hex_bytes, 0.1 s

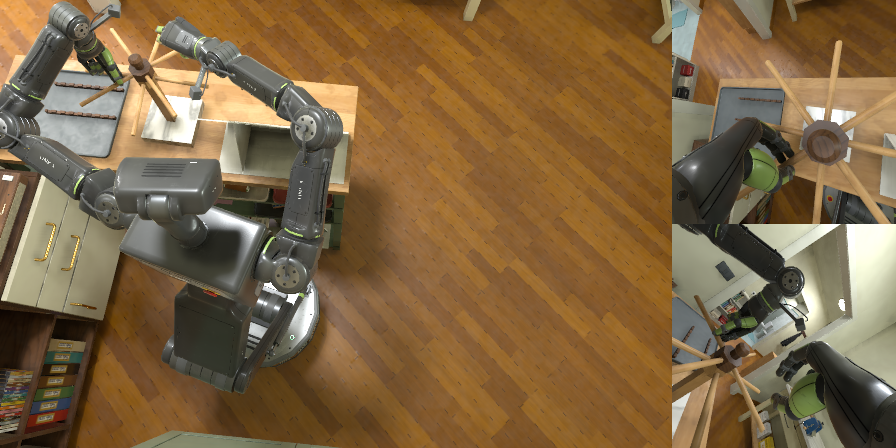R -400 957 789, -35 77 53, -80 -55 27, 24, tips 15 27 125, 24 67 126, 7 66 125, -10 40 66, -21 39 60. L -586 1057 755, 29 87 -40, 54 -49 -68, 7, tips 14 -34 124, 24 -56 126, 6 -56 125, -10 -43 57, -21 -41 52. Base. Camera 2169, 2 95 30, 100 -2 0

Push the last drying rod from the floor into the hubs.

800800800800800800BF880080080080080080080080080080080080080080080080D8017FD800800800FFF800800800800800800800800800800800800800800800800800800
